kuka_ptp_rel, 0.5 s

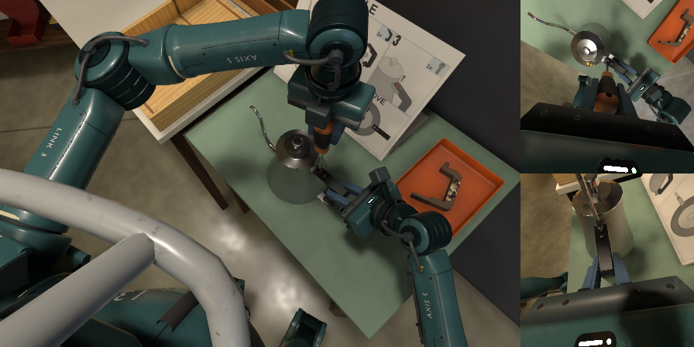R joints 12 30 -22 114 -115 67 -36, 438 -81 122, 30 73 -61, 92 -38 0, 22. L joints 95 7 -79 80 -86 102 69, 457 -30 308, -1 -1 -100, -9 -100 1, 31. Torso joints 406. Base. Camera 181 -96 782, 32 26 -91, 42 -90 -11

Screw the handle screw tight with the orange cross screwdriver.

R: PTP_REL {A1 0.13, A2 0.04, A3 0.04, A4 0.20, A5 0.01, A6 0.19, A7 0.25}
R: GRIP(0.1)
L: PTP_REL {A1 1.03, A2 0.60, A3 -1.16, A4 -0.32, A5 1.55, A6 -0.96, A7 -63.26}
L: GRIP(1.1)
SET_torso({t1 -1.7})
